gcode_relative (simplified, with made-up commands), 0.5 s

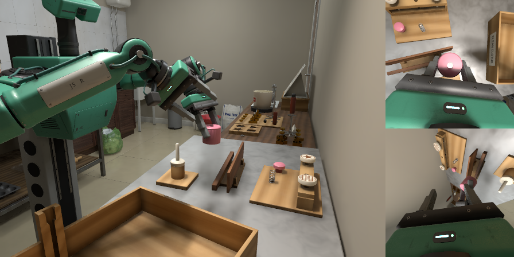R 643 -232 1082, 60 54 -59, -70 0 -71, 70. L 650 -123 985, 47 -22 -85, -42 -91 1, 54. Base. Camera 815 -876 1206, -28 92 -26, 96 29 0

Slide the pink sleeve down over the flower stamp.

T1 G91 G1 X-0.2 Y-0.3 Z0.0
T2 G91 G1 X-96.0 Y7.6 Z7.3 A0.1 B0.0 C-0.8 S48.4
